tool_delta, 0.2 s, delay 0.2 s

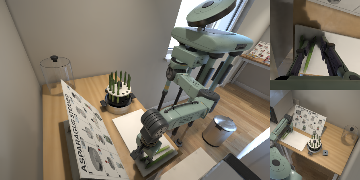R 109 549 261, 4 100 4, -69 -1 72, 32. Base. Camera 1423, 7 59 81, 99 -12 0

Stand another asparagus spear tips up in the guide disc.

R501499502500500500476 B500500500
